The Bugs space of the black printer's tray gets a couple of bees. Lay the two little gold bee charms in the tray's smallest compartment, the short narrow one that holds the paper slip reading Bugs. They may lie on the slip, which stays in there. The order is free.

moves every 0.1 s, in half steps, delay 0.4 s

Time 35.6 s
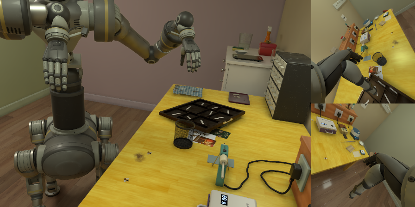C522 R437555420500600500525500403080t513490603i518589604m503590605r489590602l476588586e355512417 L535557501500600500475500597080t513510603i518411604m503411605r489410602l476412586e498562575

hold
Lm500501500
Li498500500m500516499r500509501l500502501
Li497500500m500537488r500536496l502520506
Li496500500m501547468r502554473l505545497
Li497500500m502536463r502545457l506552473
Lm501516472r502521461l504534460
Li499500500m501504488
Lm500502494l500500487
Lm500501496r500500496l500499496
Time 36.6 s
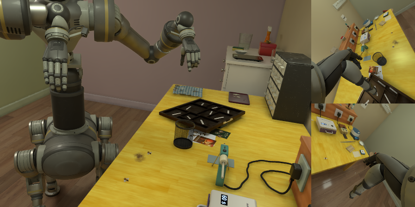C522 R437555420500600500525500403080t513490603i518589604m503590605r489590602l476588586e355512417 L535557501500600500475500597065t513510603i514411604m504455585r490457588l479445589e498562575

L495506493t500497501i500503501m500500497
L489514483t500493501i500507501
L482524468t500491499i500510498
L477532455500502500500t500489494i500510493
L467542442t500489489i500510489
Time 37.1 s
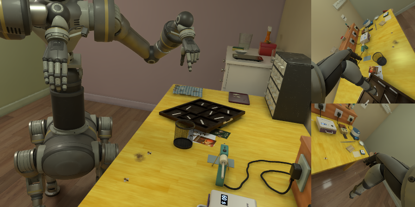C522 R437555420500600500525500403080t513490603i518589604m503590605r489590602l476588586e355512417 L535558501500600500475500597060t513511603i513411604m505464563r491467557l482467551e498562575

L461552431500502500500t500489488i500509489
L458556424t500490491i500509493
L457558420498502501500t501490496i501510497
L455560421498504501500t501490498i501509499
L455560421t500496499i500504499l500500499
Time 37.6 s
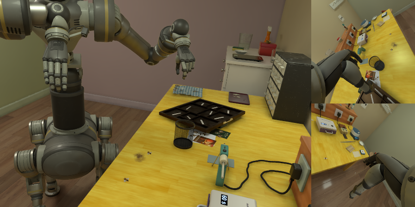C522 R437555420500600500525500403080t513490603i518589604m503590605r489590602l476588586e355512417 L528566489500600500476500597036t513495597i513428597m505463562r491467556l482467551e499563574

L455560421500502500500t500490497i501509496m500500498r500500498l500500498
L455560421t500502500i500502500m501500500r500499500l501500500e521518443
L456562423500502500500t500501501m500500501e513528437
L455564425t500503501i500500502m500500501
L459570432498502501500t501492498i502508497m500500498r500500498l500500498
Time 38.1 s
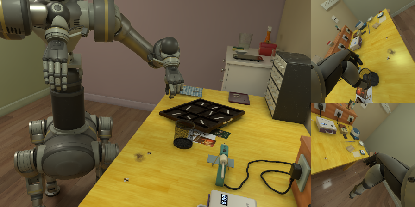C522 R437555420500600500525500403080t513490603i518589604m503590605r489590602l476588586e355512417 L516583468500600500478500598018t514482590i514439591m505463562r491467556l482467550e505565565

L467576442498504501500t501499500i500499500m499500500r500501500l500500499
L477574462m500500501l500501500
L488568481t500503501m500500501r500500501l500500501
L495554493500502500500
L497538499
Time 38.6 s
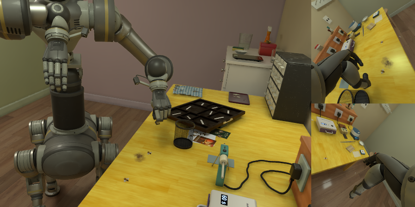C522 R437555420500600500525500403080t513490603i518589604m503590605r489590602l476588586e355512417 L505601448500600500480500598011t514478590i515446590m505463561r492466555l482467549e507572548

L498522501
L501510502
hold
hold
L500500500
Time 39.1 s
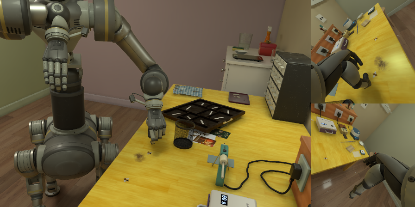C522 R437555420500600500525500403080t513490603i518589604m503590605r489590602l476588586e355512417 L502615443500600500482500598015t514480590i514441591m505463562r492466555l482467550e502579544

L498510501
L498522501
L498532501499500498500
L498536501
L497534499
L498530501
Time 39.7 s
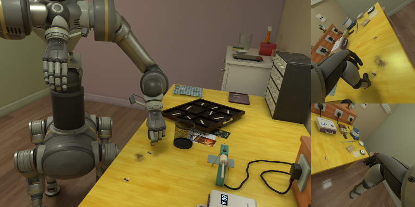C522 R437555420500600500525500403080t513490603i518589604m503590605r489590602l476588586e355512417 L502617444500600500482500598015t514480590i514441591m505463562r492466555l482467550e502579545

L500524500
L500520500
L499514498
L500510500
L500506500
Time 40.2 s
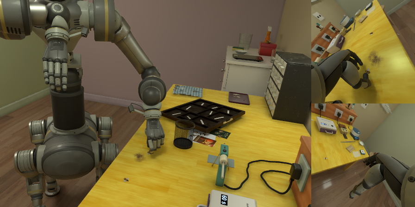C522 R437555420500600500525500403080t513490603i518589604m503590605r489590602l476588586e355512417 L502625444500600500482500598015t514480590i514441591m505463562r492466555l482467550e498581545

hold
hold
Lt500497500i500503501
Lt500495500i500504501
hold
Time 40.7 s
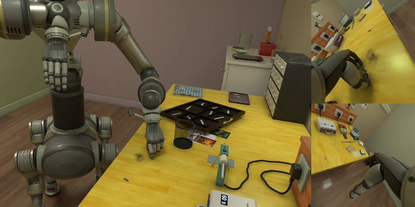C522 R437555420500600500525500403080t513490603i518589604m503590605r489590602l476588586e355512417 L502629444501600500482501598015t514480590i514441591m505463562r492466555l482467550e497582545

L501504502i500504500
Lt500498500i500504500
Li500504500
Lt500498500i500504501
Lt500498500i500504501
Lt500497501i500504501
Li500504501
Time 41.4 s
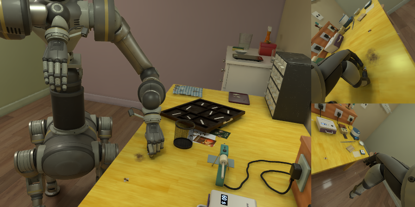C522 R436555420500600500525500403080t513490603i518589604m503590605r489590602l476588586e355512417 L502629444501600499482501598008t514475590i515446591m505463562r492466555l482467550e497582545

Lt500501500i500500501
Lt501499498i501502498m500500499r500500499l500500499
Lt501497498i501503498m500500497r500500497l500500498
Ll501500498
Lt500496499i500504499m500500497l501500498
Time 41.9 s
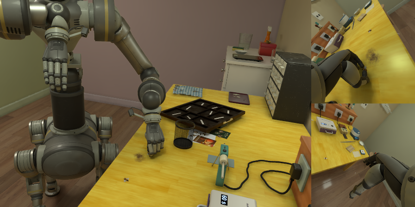C522 R436555420500600500525500403080t513490603i518589604m503590605r489590602l476588586e355512417 L502628443501600499482501598003t514473591i515451592m505463562r492466555l482467550e497582545

Lm500500497r500500498l501500498
Lt501496499r500500498
hold
Lm500500497r500500498l500500498
L501500502r500499498
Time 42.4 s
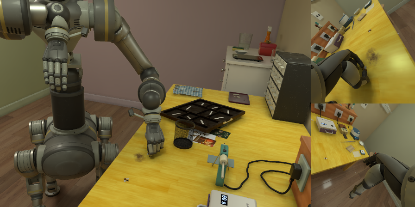C522 R437555420500600500525500403080t513490603i518589604m503590605r489590602l476588586e355512417 L502629444501600500482501598003t514473590i516451591m505463559r492467553l482467548e497582545

L501494502t501497499l500499499
L500488500i501503499m500499500
L500482500m500500501r500499500
L500478500
L500470500i500502499m500500501
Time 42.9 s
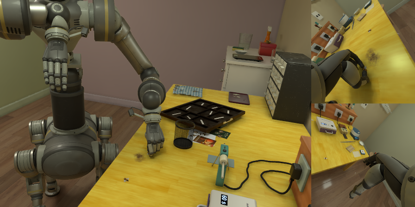C522 R437555420500600500525500403080t513490603i518589604m503590605r489590602l476588586e355512417 L502628444501600500482500598003t514473590i515451591m505463555r492466550l482467545e498582545

L501458502m500500501
L501444504497496499500r500500501
L507432512496492500500m500500501l500500501
L517420528495486498500t501498499
L526420546492484497500
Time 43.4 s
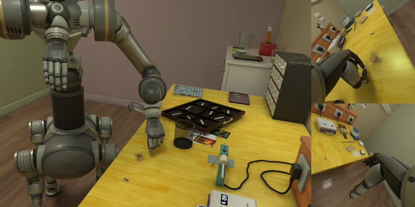C522 R437555420500600500525500403080t513490603i518589604m503590605r489590602l476588586e355512417 L502622444501600500482500598003t514473590i516451592m505463556r492465550l482466545e499581545

L535428564492482495500e492476565
L543442576492482495500
L549460584492482495500
L554476591492482497500
L556490592492482497500
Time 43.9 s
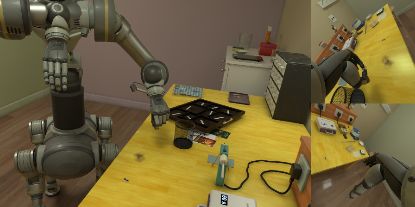C522 R437555420500600500525500403080t513490603i518589604m503590605r489590602l476588586e355512417 L506602451503600494472507596004t514473590i515451592m505463556r492465551l482466546e502576552

L556504592492482495500
L554516593492482495500
L554528591492482495500
L551542585492482495500
L547550579492482495500
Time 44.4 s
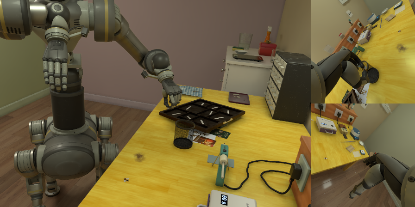C522 R437555420500600500525500403080t513490603i518589604m503590605r489590602l476588586e355512417 L521594475509599487456515589004t514473590i515451592m505463557r492465551l482466546e492569575

L541550570492482495500
L533546560492482497500
L527540550492482497500
L520530537494486496500
L514520525494490496500
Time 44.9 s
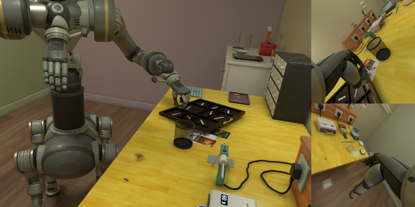C522 R437555420500600500525500403080t513490603i518589604m503590605r489590602l476588586e355512417 L534604498516597481443525578004t514473590i515451592m505463557r492465551l482466546e473564589

L509512514
L504506505500498500500
hold
hold
hold
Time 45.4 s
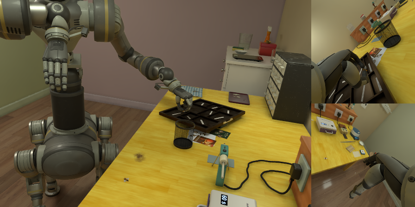C522 R437555420500600500525500403080t513490603i518589604m503590605r489590602l476588586e355512417 L541612509522595477434532569004t514473590i515451592m505463557r492465551l482466546e464565591

L500508500
L500516500
L501522502
L501526502498498501500
L502526499
L501524497
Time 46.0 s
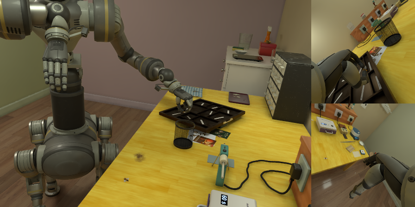C522 R437555420500600500525500403080t513490603i518589604m503590605r489590602l476588586e355512417 L541614509522595478434531569004t514473590i515451592m505463557r492465551l482466546e464566591

L501520497
L500516500
L500512500
L500510500
L500506500
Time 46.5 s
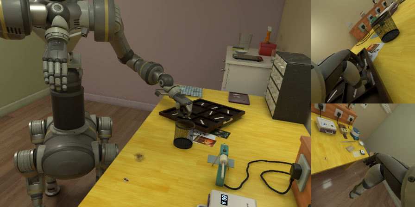C522 R437555420500600500525500403080t513490603i518589604m503590605r489590602l476588586e355512417 L541620509522595477434532568004t514473590i515451592m505463557r492465551l482466546e463568589

hold
hold
hold
L498498501t500499500i500501500
Lt500501500i500499500
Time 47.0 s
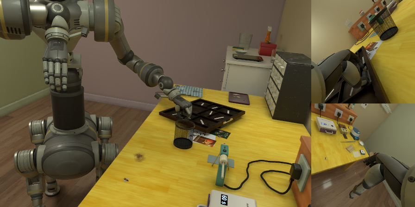C522 R437555420500600500525500403080t513490603i518589604m503590605r489590602l476588586e355512417 L541623509522595477434532568004t514473590i515451592m505463557r492465551l482466546e463569588

hold
Lt500502500i500498500
L501496502t500502500i499496500m500500501r500500501l500500501
L501490502t500502500
L498480501
L498468501m500500502r500500502l500500501
L495456498t500499500m500500503l500501502
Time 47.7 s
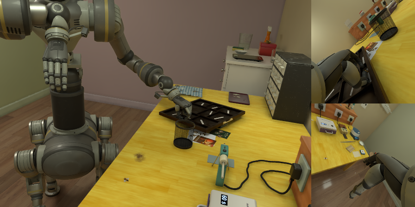C522 R437555420500600500525500403080t513490603i518589604m503590605r489590602l476588586e355512417 L541623509522595477434532568005t514474590i515450592m505463557r492465551l482466546e463569588

L489444487503502501500m500500504
L481438473503504501500r500500502l501501502
L473438450503508503500
L465444430506510504500m500500501
L459450419508510503500r500501501
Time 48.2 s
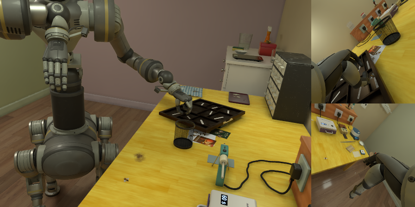C522 R437555420500600500525500403080t513490603i518589604m503590605r489590602l476588586e355512417 L540614509522595477434531568008t514476590i515447592m505463559r492465553l482467548e463567590

L455456414505510502500
L453464411505512502500
L455474408506512504500
L452486407506510504500
L451494405506510504500
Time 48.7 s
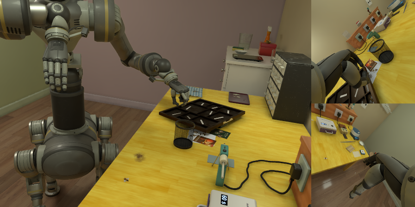C522 R437555420500600500525500403080t513490603i518589604m503590605r489590602l476588586e355512417 L531599492517597481438526574007t514475590i515446592m505463562r492466555l482467550e468570586

L451502405506512504500e545536410
L451508405506512504500e538534407
L451514405506512504500e529532406
L452520407506512504500
L453528409506510504500
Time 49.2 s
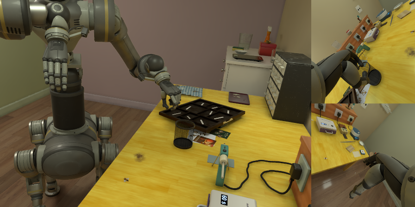C522 R436555420500600500525500403080t513490603i518589604m503590605r489590602l476588586e355512417 L518594467512598484445520581007t514475590i515446592m505463562r492466555l483467550e482580568

L452532411506510504500
L451534410506512504500
L453534409506512504500
L454536413506510504500
L456538416506510504500
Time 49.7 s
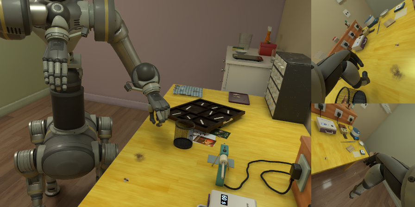C522 R437555420500600500525500403080t513490603i518589604m503590605r489590602l476588586e355512417 L505600442508599489454513588007t514475590i515446592m505463562r492466555l483467550e489589542

L461536425505512502500
L466534434505512502500
L472530449506512504500
L477526457504510505500
L484520470503508503500
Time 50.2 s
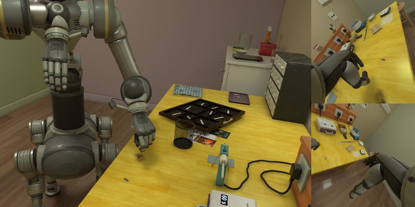C522 R437555420500600500525500403080t513490603i518589604m503590605r489590602l476588586e355512417 L492610418503600495463506593007t514475590i515446592m505463562r492466555l483467550e485592519

L488514481
L495506491501502502500
hold
L502500499
hold
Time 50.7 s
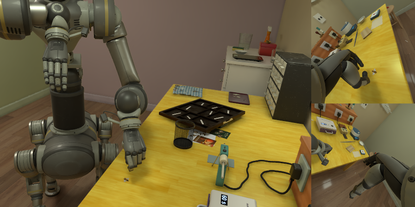C522 R437555420500600500525500403080t513490603i518589604m503590605r489590602l476588586e355512417 L486617406500600500471500596007t514475590i515446592m505463562r492466555l483467550e482592506

Lt500502500i500498500
L500508500t499506501i499495500
L497520499
L497528499t500504500
L497532499501500497500
L497532499i500499500
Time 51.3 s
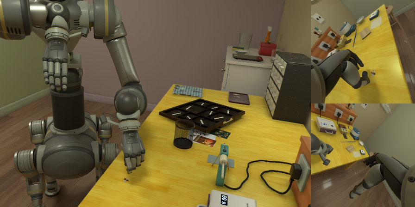C522 R437555420500600500525500403080t513490603i518589604m503590605r489590602l476588586e355512417 L485617405500600500472500596007t514475590i515446592m505463562r492466555l483467550e482591505

L497528499
L498522501
L500520500
L500514500
L500510500
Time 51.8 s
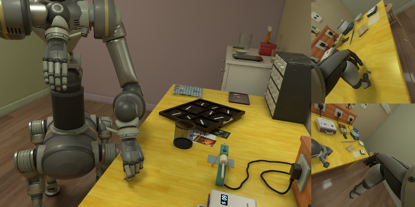C522 R437555420500600500525500403080t513490603i518589604m503590605r489590602l476588586e355512417 L485625405501600500472500596015t514480590i514441592m505463562r492466555l483467550e480592505

hold
hold
Lt500498500i500501501
Lt500495500i500504501
hold
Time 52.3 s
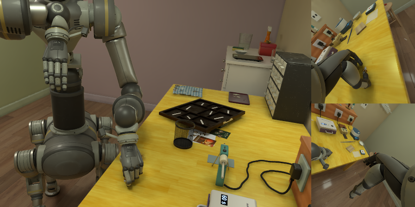C522 R437555420500600500525500403080t513490603i518589604m503590605r489590602l476588586e355512417 L485629405501600500472500596015t514480590i514441591m505463562r492466555l483467550e479593506

Li500504500
Li500504500
Lt500498500i500504501
Li500504501
Lt500497500i500504501
Li500504501
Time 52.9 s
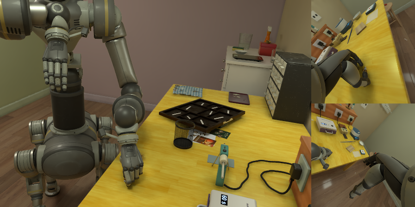C522 R437555420500600500525500403080t513490603i518589604m503590605r489590602l476588586e355512417 L485629405501600500472501596009t514476590i514445591m505463562r492466555l483467550e479593506

Lt500497501i500504501
Li500504501
Lt500500499i500501499
L499508503t501497498i501503498m500500498r500500498l500500499
Lm500500497l500500498
